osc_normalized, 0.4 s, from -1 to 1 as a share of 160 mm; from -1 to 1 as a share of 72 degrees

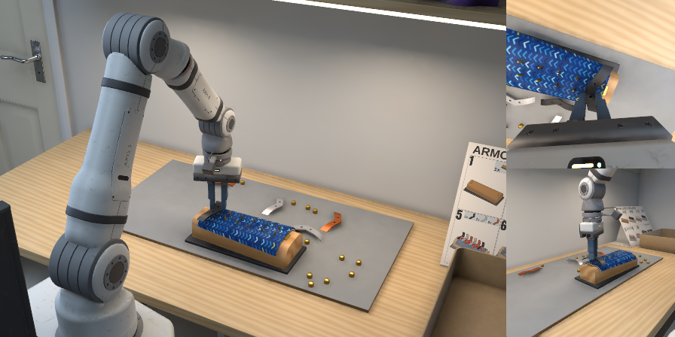R 509 80 99, 0 0 -100, -53 85 0, 17. Camera -480 -769 896, 70 53 -47, 61 -80 1

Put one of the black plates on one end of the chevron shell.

[0.004, -0.001, -0.048, 0.000, 0.000, 0.000, 0.85]
